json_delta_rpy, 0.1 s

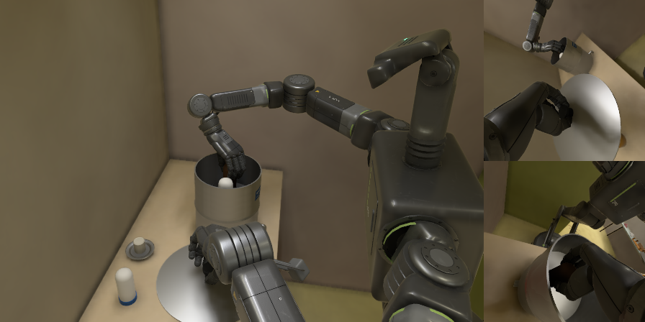R 476 -274 208, 0 2 -100, -95 32 0, 34, tips 16 23 124, 21 72 125, 4 73 125, -12 68 121, -27 70 109. L 393 204 307, 34 -1 -94, -20 98 -8, 18, tips 13 -32 124, 21 -64 125, 5 -66 126, -12 -60 122, -28 -63 110. Base. Camera 255 658 854, 17 -83 -54, -97 -22 4

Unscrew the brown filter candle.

{"right": {"position": {"x": -0.1, "y": 0.1, "z": 0.7}, "rotation": {"roll": -0.2, "pitch": 0.0, "yaw": 10.5}, "grip": 0.20}, "left": {"position": {"x": -0.3, "y": 0.3, "z": 0.1}, "grip": 0.04}}
